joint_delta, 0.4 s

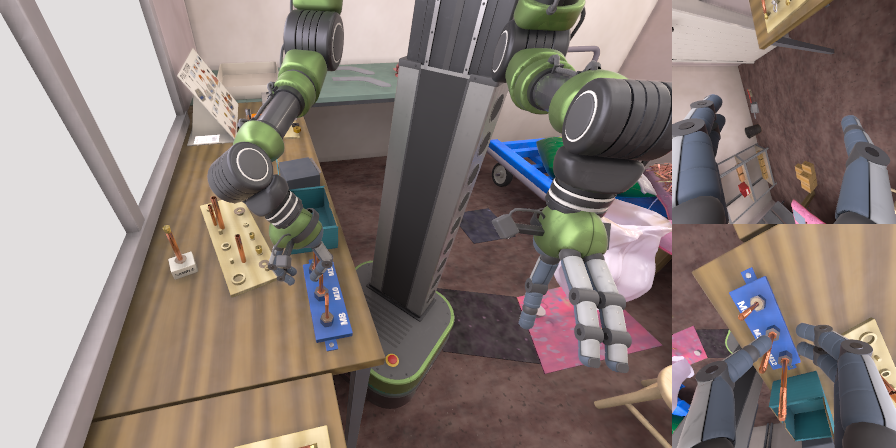R joints -23 11 66 41 -89 71, 435 16 131, -2 3 -100, 60 -80 -4, 27, tips 0 -23 145, 12 21 146, -12 21 146. L joints 29 -23 122 0 -94 1, 380 389 272, 62 35 -71, -61 -35 -71, 126, tips 0 75 145, 12 -74 147, -12 -74 147. Torso joints 843. Base. Camera 697 317 601, -58 -49 -65, -65 76 1

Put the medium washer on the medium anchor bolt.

R622556362391365198501t500500500i500500500m500500500 L501499501500500500500 B500500500
